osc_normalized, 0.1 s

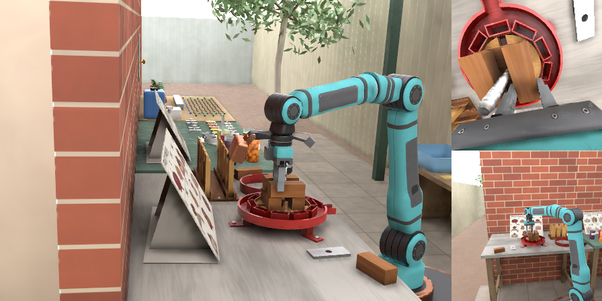R 669 277 138, 0 0 -100, 8 100 0, 39. Camera 1168 1720 594, -22 -95 -23, -98 22 4

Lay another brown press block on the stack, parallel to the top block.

[0.000, 0.000, 0.000, 0.000, 0.000, 0.000, 0.03]
